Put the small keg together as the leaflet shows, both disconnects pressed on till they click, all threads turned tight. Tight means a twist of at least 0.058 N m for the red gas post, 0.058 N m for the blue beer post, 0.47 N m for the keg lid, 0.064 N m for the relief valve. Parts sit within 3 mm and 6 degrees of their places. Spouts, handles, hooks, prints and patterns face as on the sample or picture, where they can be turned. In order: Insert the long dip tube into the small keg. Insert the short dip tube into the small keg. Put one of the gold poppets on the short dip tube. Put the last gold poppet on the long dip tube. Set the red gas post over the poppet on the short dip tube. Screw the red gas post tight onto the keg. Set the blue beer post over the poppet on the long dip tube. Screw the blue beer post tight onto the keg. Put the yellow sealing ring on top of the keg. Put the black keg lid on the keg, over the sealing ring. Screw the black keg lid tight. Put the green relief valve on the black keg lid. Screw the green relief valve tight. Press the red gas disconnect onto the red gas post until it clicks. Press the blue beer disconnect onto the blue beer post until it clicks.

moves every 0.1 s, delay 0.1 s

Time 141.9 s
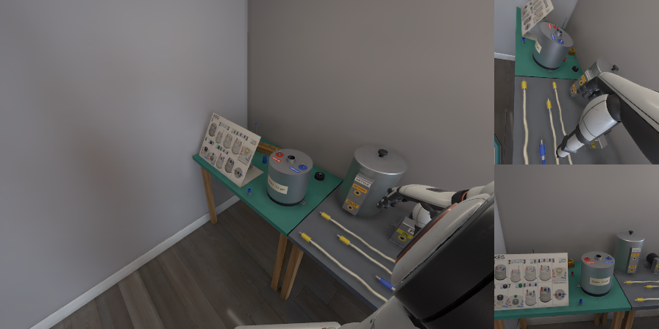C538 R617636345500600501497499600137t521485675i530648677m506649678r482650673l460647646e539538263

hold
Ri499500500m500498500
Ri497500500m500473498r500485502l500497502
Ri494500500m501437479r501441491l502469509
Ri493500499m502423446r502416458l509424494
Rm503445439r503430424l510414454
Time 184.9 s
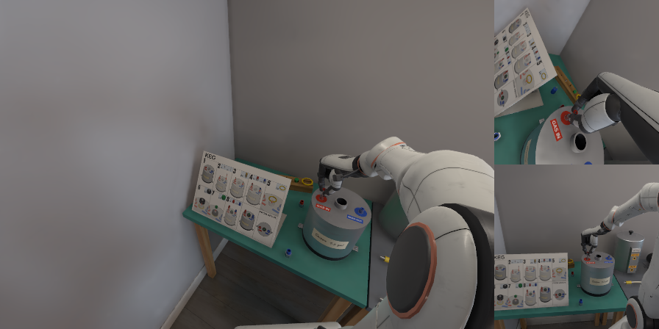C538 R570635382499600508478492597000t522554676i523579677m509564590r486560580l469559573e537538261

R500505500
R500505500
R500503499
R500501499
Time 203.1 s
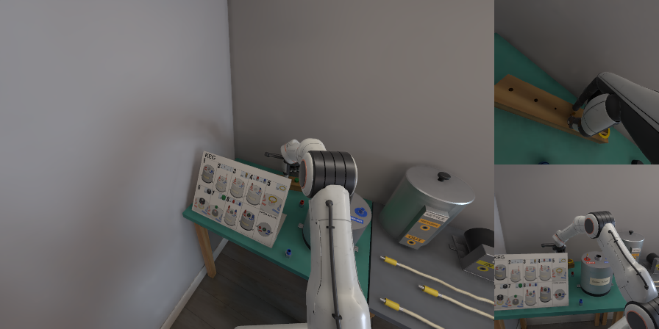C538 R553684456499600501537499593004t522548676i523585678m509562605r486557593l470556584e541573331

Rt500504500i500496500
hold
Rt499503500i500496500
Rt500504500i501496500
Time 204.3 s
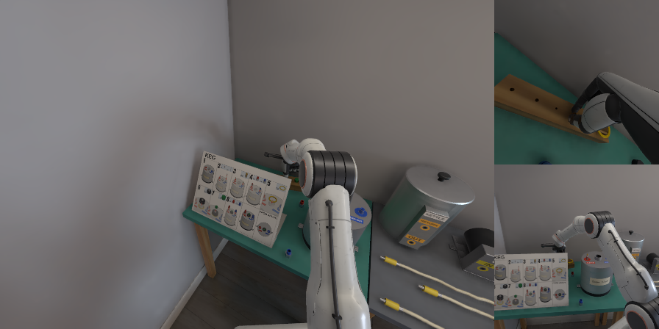C538 R553684456499600501537499593000t521554677i523579678m509562598r486558587l470557578e541573330

R500470498r499502498
R502456496t501505498
R503450494
R506449490
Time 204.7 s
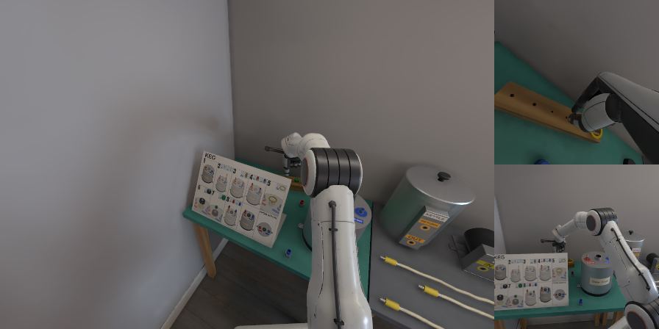C538 R553670455500600502537499593000t521554677i523579678m509563595r486559584l469558577e541566325

R508450484
R511452477499500499500
R515456471
R518464466500500499500
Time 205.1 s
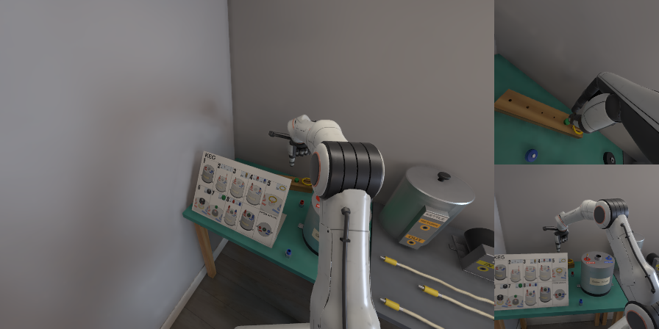C538 R556651449500600502537498593000t521554676i523579678m509563595r486559584l469558577e541558316

R521469461
R522476457500499499500
R524481454
R524488452499500499500
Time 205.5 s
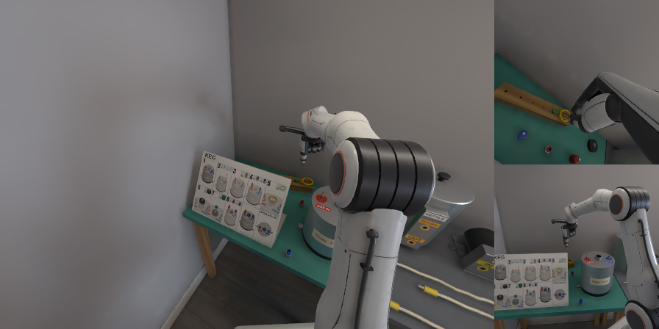C538 R566636431502600504537496593000t521554676i523579678m509563595r486559584l469558577e543545295

R525491452499500499500
R525493451500499499500
R525493451500499499500
R525494451499500499500
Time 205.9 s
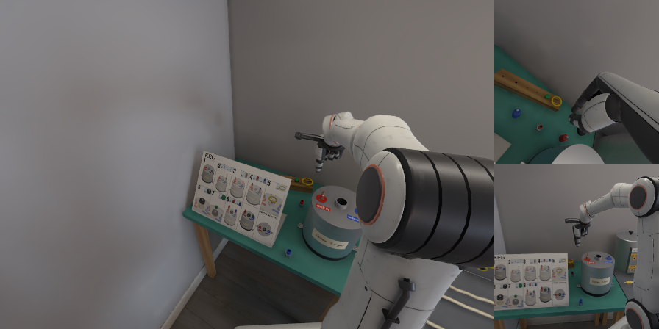C538 R575633413503600505536494593000t521554676i523579678m509563595r486559584l469558577e542541281

R525494451499500499500
R525494452499500499500
R525493451499499499500
R524494452499499499500
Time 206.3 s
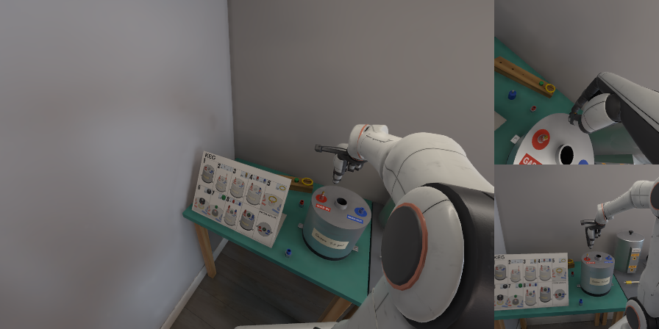C538 R587630390505600506535492593000t521554676i523579678m509563595r486559584l469558577e537538261

R525494452500500499500
R523495455499500499500
R520498461499500499500
R514508474499500499500
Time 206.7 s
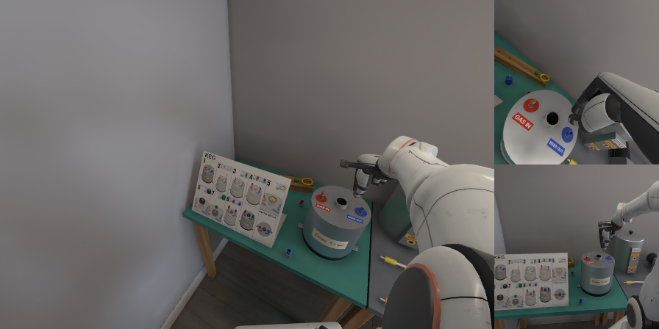C538 R597627370507600507535491593000t521554676i523579678m509563595r486559584l469558577e529539251

R508516487
R503513495
Rt502505499m500500499r500500499l501500499
hold
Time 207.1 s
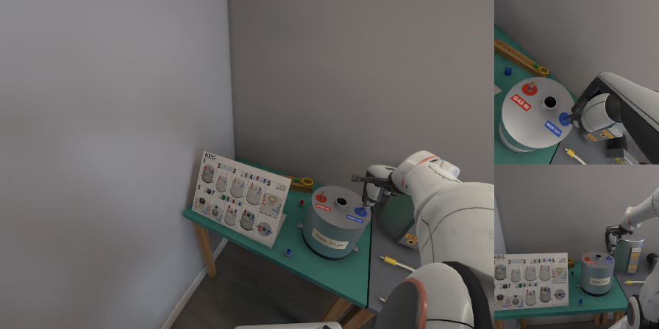C538 R600632365507599507534491593000t522554676i523579678m509563595r486559584l469558577e529539251

hold
R500500500
hold
hold
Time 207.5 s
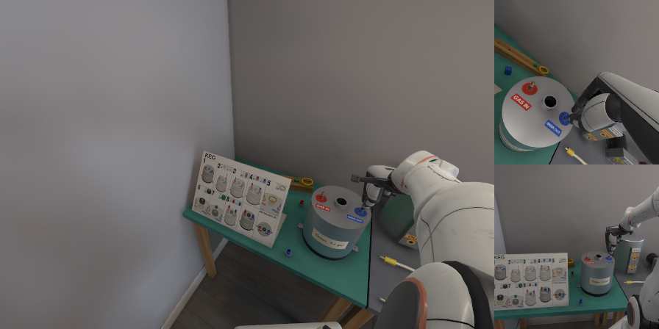C538 R600632365507600507535491593000t522554677i523579678m509563594r486559584l470558576e529539251

hold
R500501500
R499502500501500501500
R499503501
R500504500
R500505500
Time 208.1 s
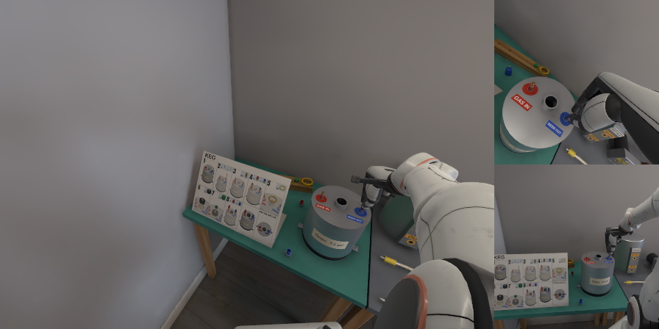C538 R600633365506600507535491593000t522554677i523579678m509563594r486559584l470558576e529539252

R500505500
R500505500
R500505499
R500505499500499500500
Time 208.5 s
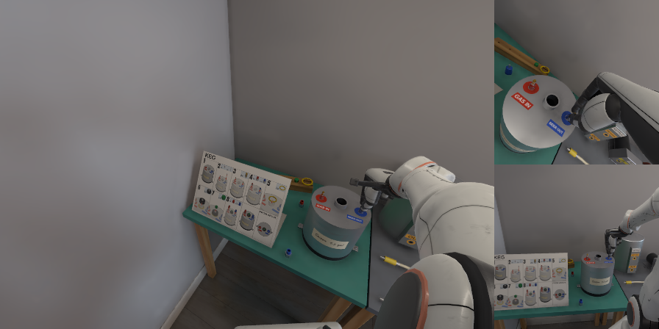C538 R600636365506600507535491593000t522554677i523579678m509563594r486559584l470558576e530539252

R500505500
R500504500
Rt499502499
hold
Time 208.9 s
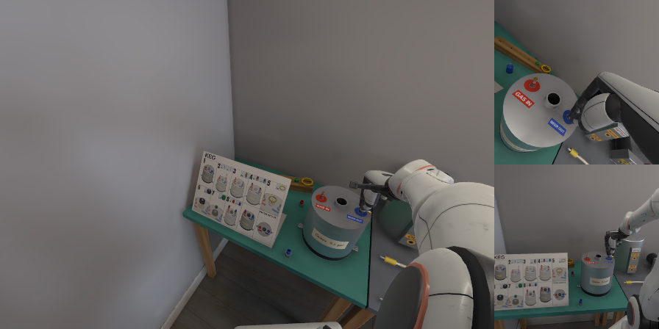C538 R600637365506600507534491594000t523557676i524576677m509563594r486559584l470558576e530539253

Rt498502501i500499501m500499512r500498510l500498509
Rt499501501
Rt499503501i500498501
Rt499503499i500497499m500500501l501500501
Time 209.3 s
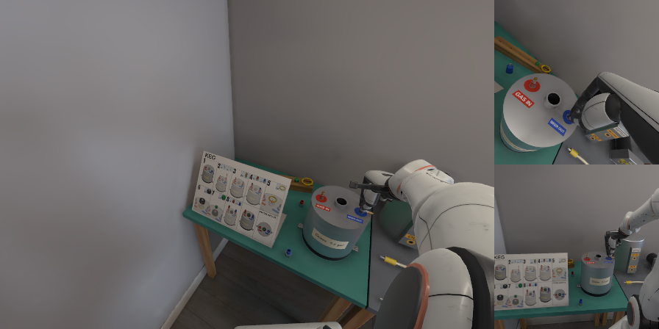C538 R600637365506600507534491594000t522557677i523576679m509562605r486557593l469556584e530539253

Rt500506498i501493498m500500496r500501497l501500497
Rt500507498r500500496
Rm500500495r500500496l501501496
Rm500500495r500500496l501501496
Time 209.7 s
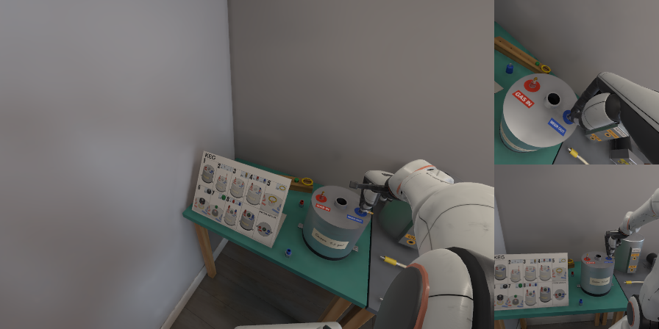C538 R600637365506600507534491594000t522558677i523575679m509562601r486557590l470556581e530539253

Rr500500496
Rm500500496r500501496l500501497
Rm500501497l500501497
R500497500500500501500m500501497r500502498
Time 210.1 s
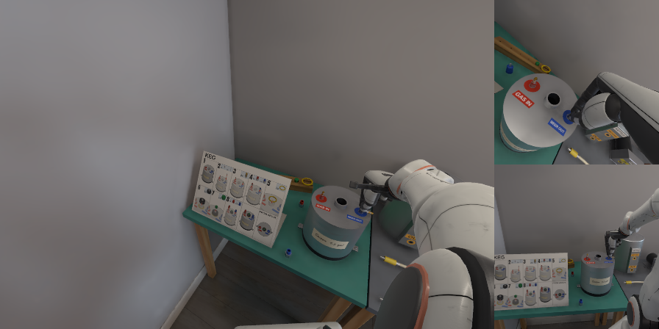C538 R600637365506600507534491594000t522558677i523575679m509562596r486558585l470558577e530539253

R501490500501500504500
R504485499501500507500r499501499
R509487498502500512500
R513494498502500516500
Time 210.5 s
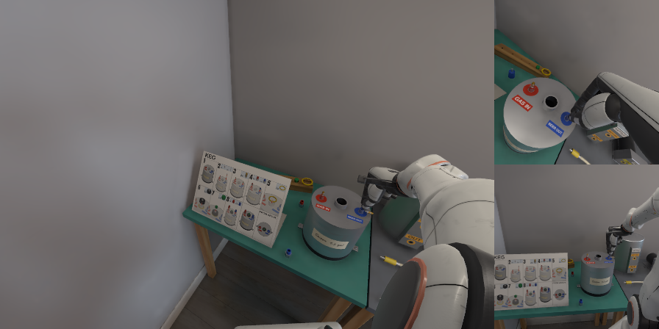C538 R601633365499600509534492594000t522558677i523575679m509563594r486559584l470558576e530539254

R516501498502500517500
R516506498503500516500
R515508498503500517500
R513507498503500515500t500505498i501495498m500500501l501500501
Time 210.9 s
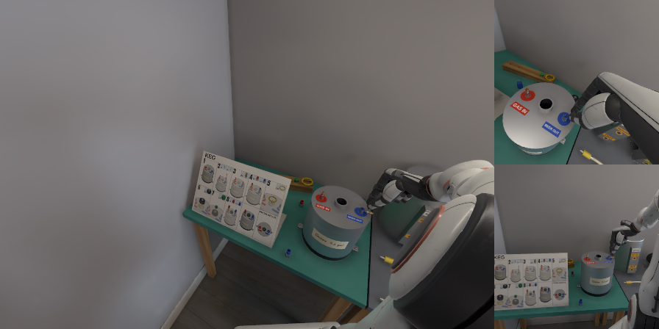C538 R606634365471595513535498594000t522558677i523575679m509563594r486559584l469558576e542539265

R507504498502500508500r500500501
Rt500504499i501496499m500499502
R499499500t500504499r500500501l500499501
Rr500500501
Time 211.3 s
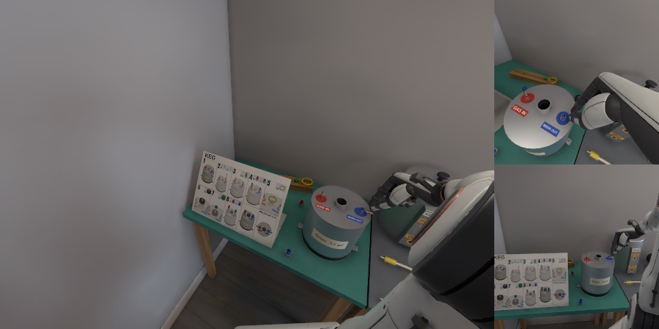C538 R608635364464592515535499594000t522558677i524576679m509562596r486559585l469558577e546539268

Rt500503498i500497499l501500501
Rt499492501i498512502m500500501
Rt499473504i497534504m500500504r500500502l501500501
Rt500450504i496554502m500500507r500498504l500500502
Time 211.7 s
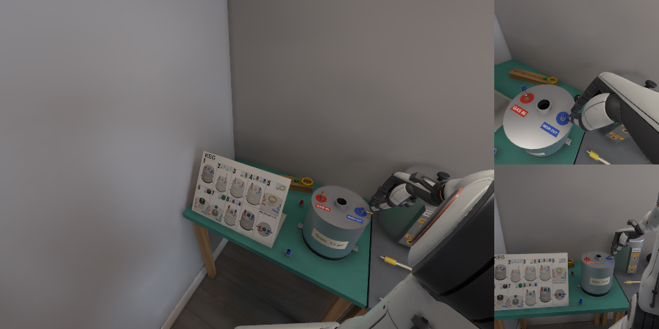C538 R608635364464592515535499594006t521549678i522589681m509562598r486559586l470557578e546539268

Rt501440498i498551497m500500508r500497505
Rt502458496i501532496m500499505r500498505l500499502
Rt500474494i502522495m500500503r500500503l500500502
Rm500500501r500501502l500500502
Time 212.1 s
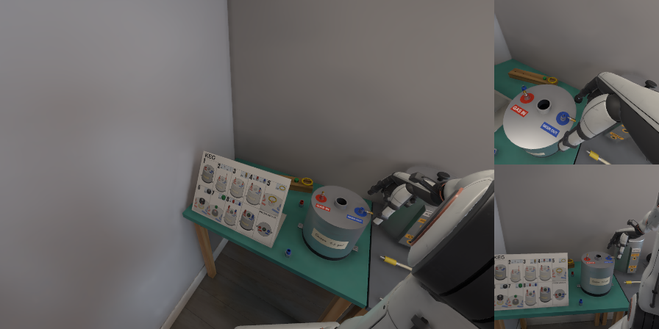C538 R608635364464592515535499594091t522490677i521642678m509561605r486556592l469557581e546539268

Rr500501502l500500502
Rl500500502
Ri500501500
Rl501499501
Rl501499501
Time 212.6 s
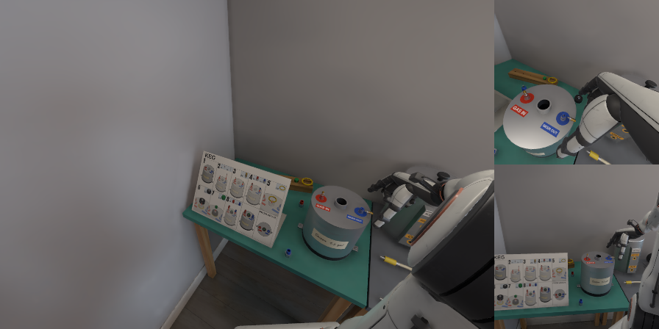C538 R608635364464592515535499594100t521484675i522648676m509562606r486557594l469557583e546539268

hold
Rl501499501
hold
Rl500500501
hold
R499501499t500511502i499488502
R499502499500500501500t500517502i499483502
R500503500t500516501i500484501
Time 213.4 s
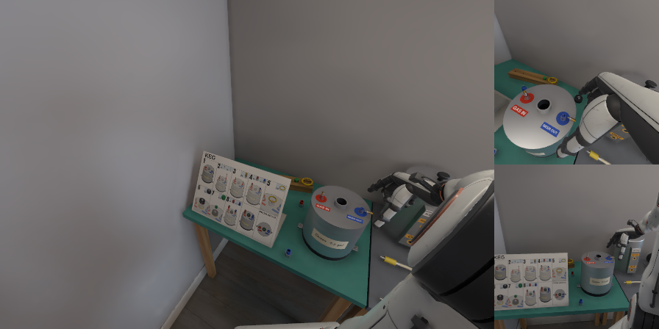C538 R608635364464592515535499594090t521490676i521641678m509562606r486557594l470556585e546539268

R500504500501501501500t500511500i500489500
R499504499501501501500t500510500i500490500
R499503499500501501500t500513500i500489500
R499503500500501501500t500512500i500489500
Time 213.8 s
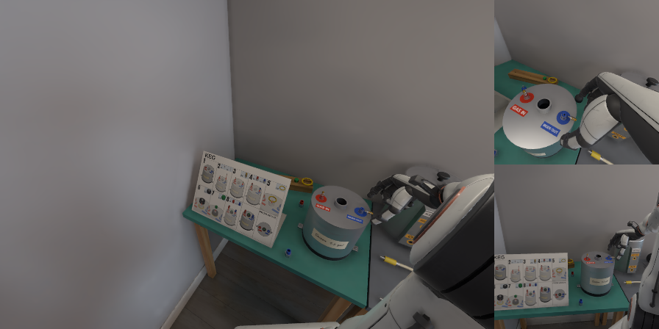C538 R608637364463591516536499593065t521507677i521624678m509562606r486557594l470556585e547539268

R499504500501501501500t500510500i500489496
R499504499501501501500t500508497i500488488
R499503499500501501500t500509490i502488481
R500502500t501510483i502490483
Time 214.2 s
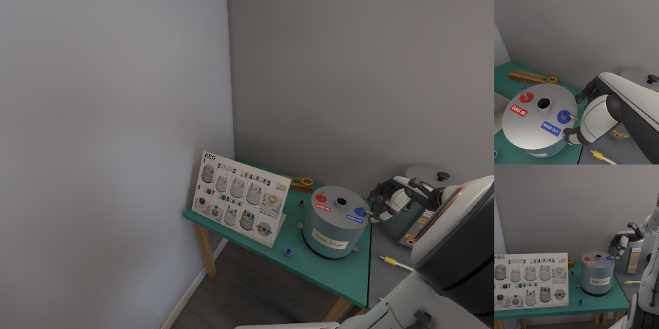C538 R608639364461591517538499593042t521521675i521607670m509562606r486557594l470556585e548539268

R500501500500500501500i502490490
Rt500503491i501490497
Rt501506493i501490500
Rt502512495i501495500
